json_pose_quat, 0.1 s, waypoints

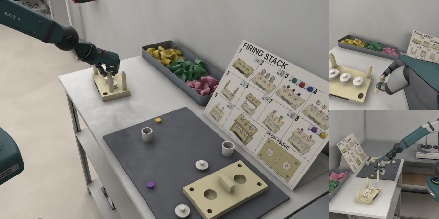R 526 -59 141, 25 31 -92, 78 -62 0, 5, tips 15 32 124, 16 60 125, 6 45 63. Base. Camera -92 -845 688, 62 52 -59, 65 -76 0
{"arm": {"position": [0.526, -0.059, 0.141], "rotation": [0.087, -0.883, -0.424, -0.181], "gripper": 0.005, "thumb": [0.015, 0.032, 0.124], "index": [0.016, 0.060, 0.125], "middle": [0.006, 0.045, 0.063]}, "base": [0.000, 0.000, 0.000]}

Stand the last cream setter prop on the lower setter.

{"arm": {"position": [0.533, -0.016, 0.130], "rotation": [0.095, -0.863, -0.462, -0.181], "gripper": 0.000, "thumb": [0.016, 0.041, 0.121], "index": [0.017, 0.052, 0.123], "middle": [0.006, 0.045, 0.062]}, "base": [-0.001, 0.000, 0.000]}
